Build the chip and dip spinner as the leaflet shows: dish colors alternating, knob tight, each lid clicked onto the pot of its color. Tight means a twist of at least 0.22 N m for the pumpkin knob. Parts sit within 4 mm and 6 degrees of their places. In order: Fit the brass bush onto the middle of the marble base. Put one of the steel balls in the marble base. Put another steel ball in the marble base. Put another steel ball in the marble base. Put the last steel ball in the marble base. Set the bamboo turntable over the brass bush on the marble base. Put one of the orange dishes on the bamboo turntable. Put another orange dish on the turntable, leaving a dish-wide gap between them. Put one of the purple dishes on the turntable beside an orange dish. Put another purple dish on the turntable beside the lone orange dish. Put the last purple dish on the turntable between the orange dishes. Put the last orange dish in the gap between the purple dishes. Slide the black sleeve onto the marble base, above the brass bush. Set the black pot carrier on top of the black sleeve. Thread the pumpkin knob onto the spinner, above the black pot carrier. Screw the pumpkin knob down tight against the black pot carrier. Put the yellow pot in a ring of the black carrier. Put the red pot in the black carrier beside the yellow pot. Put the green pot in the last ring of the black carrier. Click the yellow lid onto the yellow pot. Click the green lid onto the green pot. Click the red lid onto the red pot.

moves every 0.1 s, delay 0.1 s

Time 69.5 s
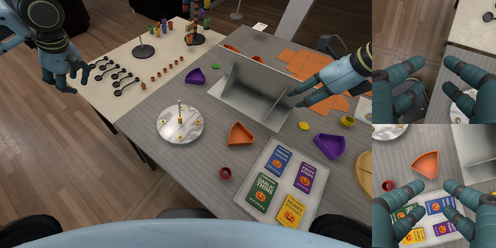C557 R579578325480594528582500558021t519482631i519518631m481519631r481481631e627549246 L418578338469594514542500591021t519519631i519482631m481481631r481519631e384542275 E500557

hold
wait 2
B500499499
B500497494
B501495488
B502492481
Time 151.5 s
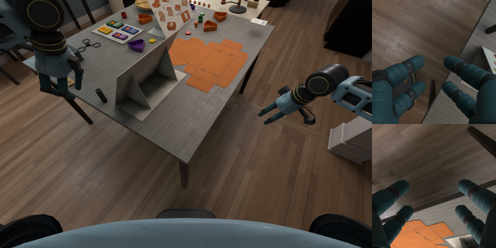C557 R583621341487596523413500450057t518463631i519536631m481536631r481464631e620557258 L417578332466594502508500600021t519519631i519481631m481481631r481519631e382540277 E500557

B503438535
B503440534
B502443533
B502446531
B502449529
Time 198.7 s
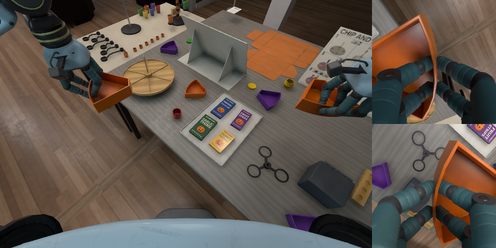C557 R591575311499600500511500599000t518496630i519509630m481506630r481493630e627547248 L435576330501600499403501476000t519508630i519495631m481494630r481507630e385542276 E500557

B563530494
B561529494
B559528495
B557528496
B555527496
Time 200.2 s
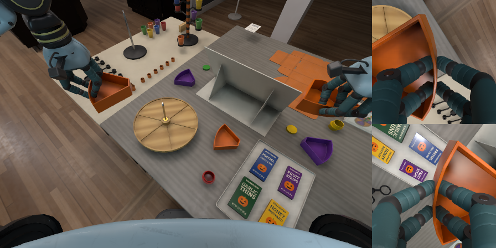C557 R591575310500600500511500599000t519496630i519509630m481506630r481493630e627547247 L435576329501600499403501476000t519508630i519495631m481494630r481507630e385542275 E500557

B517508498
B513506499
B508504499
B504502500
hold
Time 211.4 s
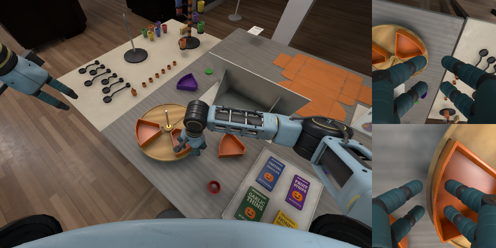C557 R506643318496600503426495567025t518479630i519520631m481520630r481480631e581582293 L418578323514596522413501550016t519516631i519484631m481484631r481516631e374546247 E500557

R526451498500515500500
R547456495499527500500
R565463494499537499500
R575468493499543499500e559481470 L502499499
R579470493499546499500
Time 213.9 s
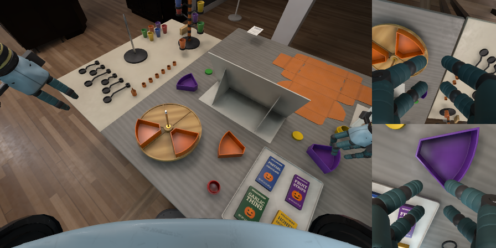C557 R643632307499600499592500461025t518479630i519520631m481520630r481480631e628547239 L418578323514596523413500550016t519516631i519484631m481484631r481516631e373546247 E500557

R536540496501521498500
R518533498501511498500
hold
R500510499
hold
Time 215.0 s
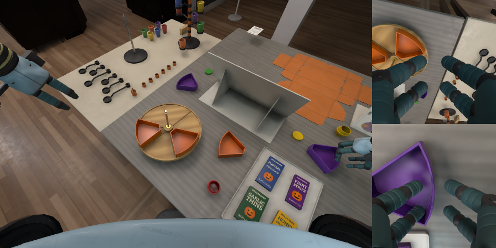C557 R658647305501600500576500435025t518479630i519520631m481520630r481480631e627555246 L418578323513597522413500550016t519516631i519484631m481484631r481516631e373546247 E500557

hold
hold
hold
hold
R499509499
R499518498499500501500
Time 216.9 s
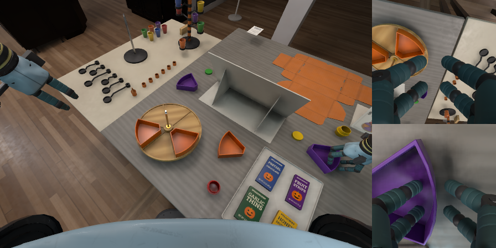C557 R658656305500600499576500435024t518480630i519520631m481520630r481480631e626560250 L418578323513597522413500550016t519516631i519484631m481484631r481516631e373546247 E500557

Rt500503500i500495500m500497500r500504500
Rt500503500i500496500m500497500r500504500
Rt500503500i500496500m500497500r500504500
Rt500503500i500496500m500497500r500504500
Rt500503500i500496500m500497500r500504500
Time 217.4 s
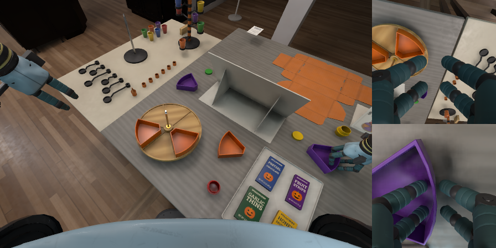C557 R658656305500600499576500435012t518485630i519513631m481515630r481486631e626560250 L418578323513597522413500550016t519516631i519484631m481484631r481516631e373546247 E500557

Rt500503500i500496500m500497500r500504500
Rt500499501i500496500m500502501r500504500
Ri500495500r500504500
Ri500498500r500504500
Rt500504499i500495498m500495498r500505498
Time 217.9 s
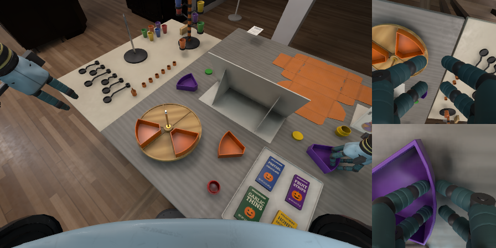C557 R658656305500600499576500435005t518487631i519509631m481514631r481491631e626560250 L418578323513597522413500550016t519516631i519484631m481484631r481516631e373546247 E500557

Rt500514493i500481489m500478490r500519489
Rt500525486i500467475m500464477r500533476
Rt500529480i500460464m500459467r500538465
Rm500461469
Rt500527482
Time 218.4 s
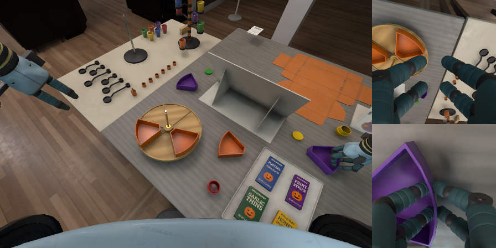C557 R658656305500600499576500435000t518491629i519505629m481509629r481496629e626560250 L418578323513597522413500550016t519516631i519484631m481484631r481516631e373546247 E500557

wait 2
R499491499
R499478499
R499460499
R499443499
R500429499
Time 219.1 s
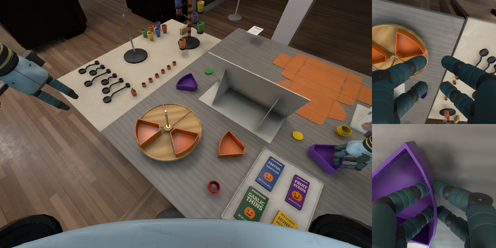C557 R657651305500600499576500435000t518492629i519504629m481508629r481496629e626557247 L418578323513597522413500550016t519516631i519484631m481484631r481516631e373546247 E500557

R500419499
R500414499
R499412499
R499411499
R500411499
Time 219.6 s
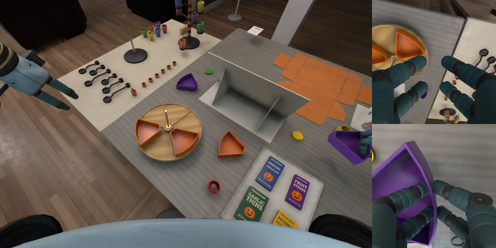C557 R658621305500600500576499435000t518492629i519504629m481508629r481496629e628545238 L418578323513597522413500550016t519516631i519484631m481484631r481516631e373546247 E500557

R497412500500499501500e500496496
R492413501
R477423506500496500500
R457439512499492500500
R438459518499488500500
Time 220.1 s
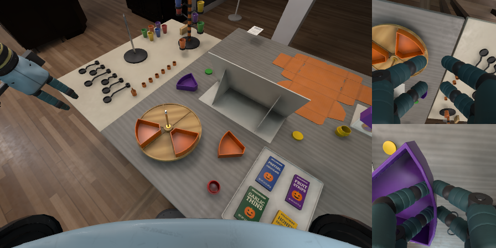C557 R655587306500600500577500437000t518492629i519504629m481508629r481496629e627542235 L418578323513597522413500550016t519516631i519484631m481484631r481516631e373546247 E500557

R425477522499486501500
R419490524500485501500
R416496524500485501500
R415499524500484501500
R415499524500484501500
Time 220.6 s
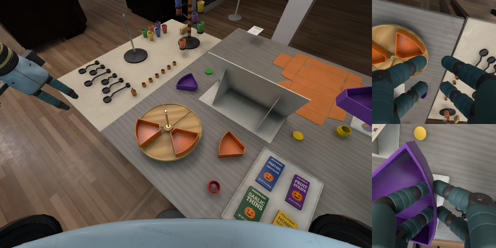C557 R629577315501600499587499451000t518492629i519504629m481508629r481496629e628545242 L418578323513597522413500550016t519516631i519484631m481484631r481516631e373546247 E500557

R415499525500484502500
R415499525500484502500e484518556
R414499526500484502500e480508557
R414499525500484501500t501526483m500462468e477497555
R415498525500484501500e473486555
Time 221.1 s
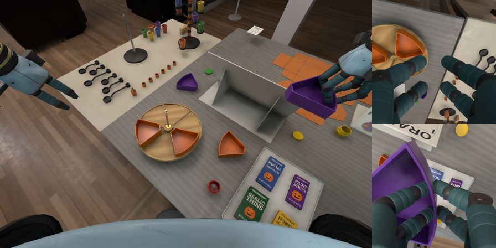C557 R595577325500600499596499471000t518492629i519504629m481508629r481496629e623552261 L418578323513597522413500550016t519516631i519484631m481484631r481516631e373546247 E500557

R415498524500484501500e468479553 Le499500501
R416499524500484501500e463475551
R416499524501484501500e457474550
R416499525501485501500e450478549
R416499525501485501500
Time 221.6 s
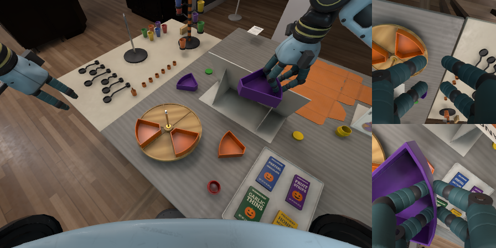C557 R562577335501600498600499493000t519492629i519504629m481508629r481496629e611545282 L418578323513597523413500550016t519516631i519484631m481484631r481516631e373546247 E500557

R416499525501484501500
R416501524501484501500
R420510523501485501500
R427526520501486501500
R444547516501489501500e453516516
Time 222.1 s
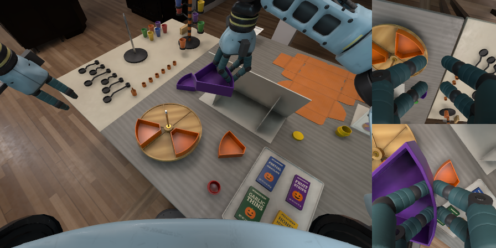C557 R530577346501600498599499514000t519492629i519504629m481508629r481496629e587541299 L418578323513597522413500550016t519516631i519484631m481484631r481516631e374546247 E500557

R465566509e473526509
R483578504e489533503
R495585500e498541499
R499585499501499501500
R500584498
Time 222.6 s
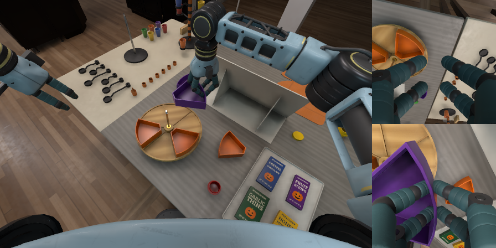C557 R515602351501600498597499523000t519492629i519504629m481508629r481496629e574550304 L419578322513597522413500550016t519516631i519484631m481484631r481516631e374546247 E500557

R500575498
R501563498
R501544498
R502526498
hold
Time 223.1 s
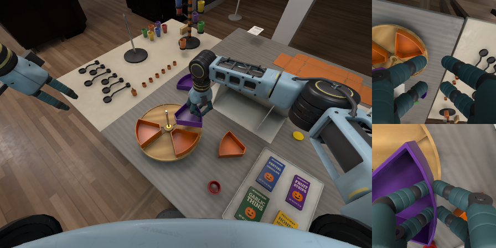C557 R515630350501600498597499524000t519492629i519504629m481508629r481496629e572564302 L418578322514596522413501550016t519516631i519484631m481484631r481516631e374546246 E500557

hold
Rt500526484i500461464
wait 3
R502499499
hold
hold
R502499499
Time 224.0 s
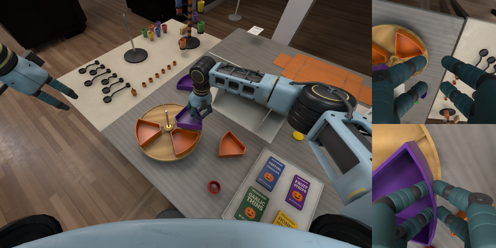C557 R515633350501600499597499524000t519492629i519504629m481508629r481496629e572566302 L418578323514596522413501550016t519516631i519484631m481484631r481516631e374546247 E500557

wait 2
R502499499500502501500
R502500499499504502500
R502501499499506502500
R502501499499507502500
R502501499499507502500
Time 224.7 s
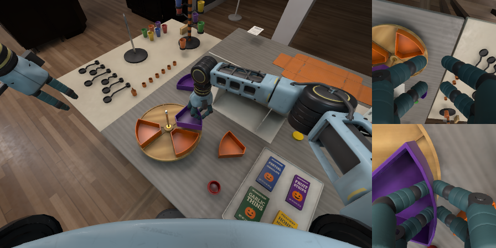C557 R515633350499600498598501520000t519492629i519504629m481508629r481496629e573566302 L418578323514596522413501550016t519516631i519484631m481484631r481516631e374546247 E500557

R502501500499506502500
hold
hold
hold
R501509499
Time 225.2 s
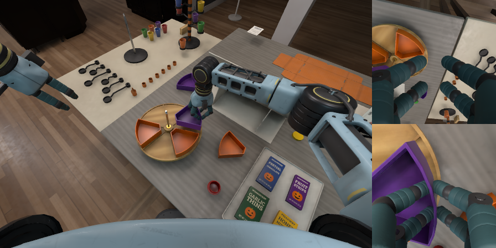C557 R515634351497600497599503513000t519492629i519504629m481508629r481496629e573567301 L418578323514596522413501550016t519516631i519484631m481484631r481516631e374546247 E500557

R501518499500501500500
R501526498
R501527499e493509498
R501523498
R501516499
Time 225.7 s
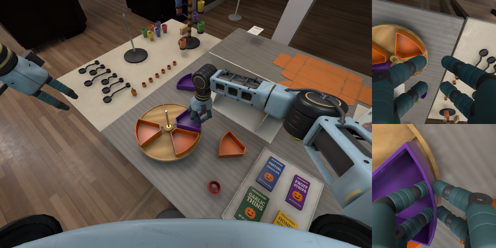C557 R516642351498600496599503512000t519492629i519504629m481508629r481496629e572570301 L418578323514597522413501550016t519516631i519484631m481484631r481516631e374546247 E500557

R501508499
hold
hold
hold
Rt500520489i500468474m500469477r500531476
Rt500507497i500488493m500488494r500512494
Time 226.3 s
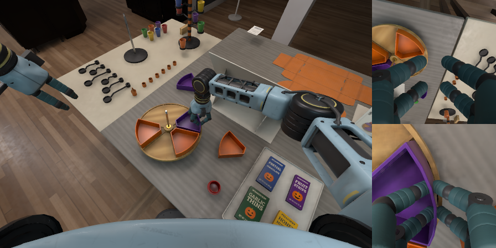C557 R515645351498600497599503512000t519491629i519504629m481508629r481496629e570571301 L418578323514596522413501550016t519516631i519484631m481484631r481516631e374546247 E500557

Rt500499500i500501500m500501500r500499500
R501500499t500497500i500503500m500503500r500497500
Rt500495500i500505500m500505500r500495500
Rt500490501i500513501m500510501r500487501
Rt500490501i500514501m500510501r500487501
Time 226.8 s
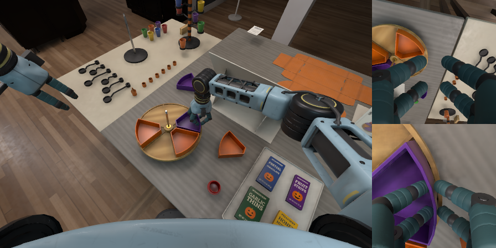C557 R516645351498600497599503512005t519487629i519509630m481512629r481491630e570571301 L418578323514596522413501550016t519516631i519484631m481484631r481516631e374546247 E500557

Rt500495501i500510501m500506501r500490501
R501497498
R501487498m500500501
R502474498
R507462496500497500500
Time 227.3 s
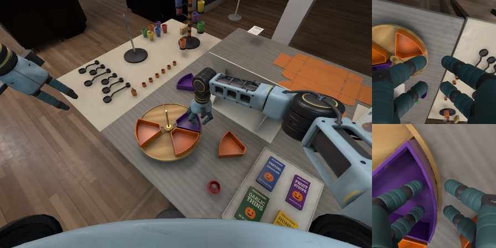C557 R515643350498600497599503513023t518480631i519520631m481520631r481480631e571571301 L418578323514596522413501550016t519516631i519484631m481484631r481516631e374546247 E500557

R515458492500492500500
R533469482500482500500
R551484472501473500500e556487484
R566497464500465500500
R572503460500462499500
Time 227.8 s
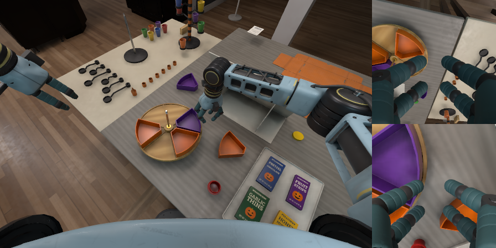C557 R526632345498600498595502532023t518480631i519520631m481520631r481480631e583565299 L419578323514596522413501550016t519516631i519484631m481484631r481516631e374546247 E500557

R573505459500461499500
R573506459500461499500
R573506459500460500500
R573506459500460500500
R574506458500460500500
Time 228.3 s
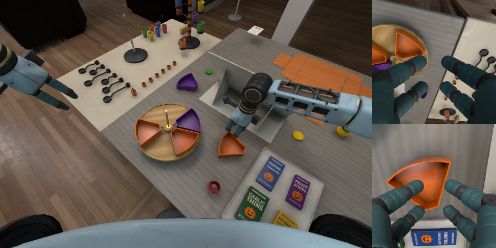C557 R554633330499600499566501575023t518480631i519520631m481520631r481480631e608562283 L418578323514596522413501550016t519516631i519484631m481484631r481516631e373546247 E500557

R573506459500461499500
R571506460500462499500
R566506463500464500500
R556505468500470500500
R544503475499476500500
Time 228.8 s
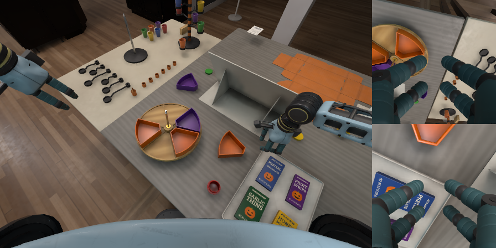C557 R581636315500600500519500598023t518480631i519520631m481520631r481480631e624556259 L418578323514596522413501550016t519516631i519484631m481484631r481516631e373546247 E500557

R528502484
hold
R505500496500497499500
hold
hold
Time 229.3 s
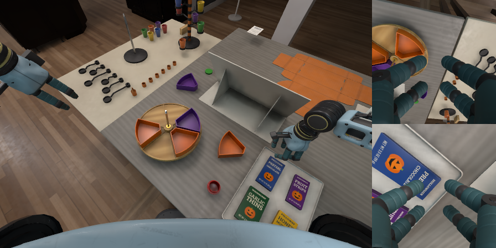C557 R591637310500600500502500600023t518480631i519520631m481520631r481480631e627553249 L418578323513597522413501550016t519516631i519484631m481484631r481516631e373546247 E500557

R500500499500500500500
R500500499
B500501498
B501502492
B503505482
B505507472
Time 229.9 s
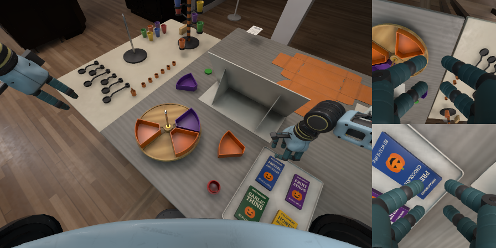C557 R590637310500600500502500600023t518480631i519520631m481520631r481480631e627553249 L418578323513596523413500550016t519516631i519484631m481484631r481516631e373546247 E500557

B506510462
B507512453
B509515445
B510516438
B511518431
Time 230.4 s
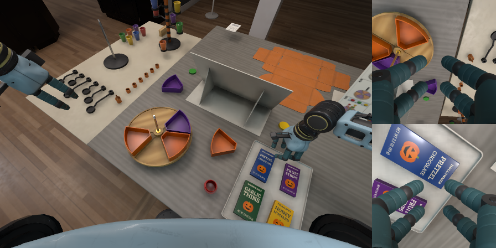C557 R590637310500600500502500600023t518480631i519520631m481520631r481480631e627553249 L418578323513597522413500550016t519516631i519484631m481484631r481516631e373546247 E500557

B512519425
B514520421
B514521417
B514522415
B514522414
